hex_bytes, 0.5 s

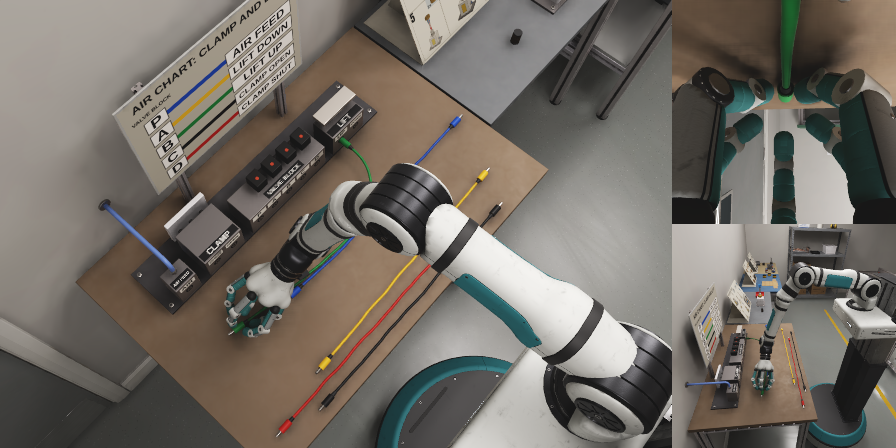R -186 1381 355, -57 68 -45, -7 -59 -80, 37, tips 0 -27 147, 25 -8 146, 16 21 146, -16 21 146, -25 -8 146. Base. Camera 2264, 0 93 38, 100 0 0

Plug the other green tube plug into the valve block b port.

8137ED87F800800800D6C8008478007D280E8087E37D380881E7D380882E80C808800800800
